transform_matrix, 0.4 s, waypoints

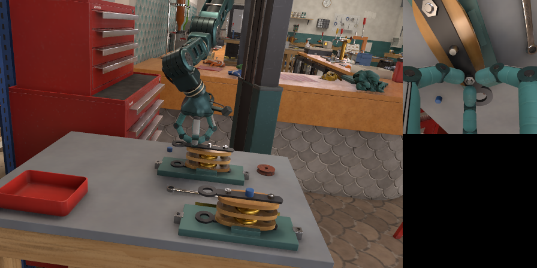R 288 445 940, -1 0 -100, 96 26 -1, 18, tips 0 -17 136, 15 9 136, -15 9 136. Base. Camera 544 1287 1277, -29 -90 -33, -96 28 10
matrix: -0.263 0.965 -0.006 0.288 0.965 0.263 0.000 0.445 0.002 -0.005 -1.000 0.940; gripper: 0.018; thumb: 0.000 -0.017 0.136; index: 0.015 0.009 0.136; middle: -0.015 0.009 0.136
base: 0.000 0.000 0.000

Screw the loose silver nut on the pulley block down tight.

matrix: -0.258 0.966 -0.005 0.288 0.966 0.258 0.000 0.445 0.001 -0.004 -1.000 0.940; gripper: 0.009; thumb: 0.000 -0.012 0.136; index: 0.011 0.007 0.136; middle: -0.011 0.007 0.136
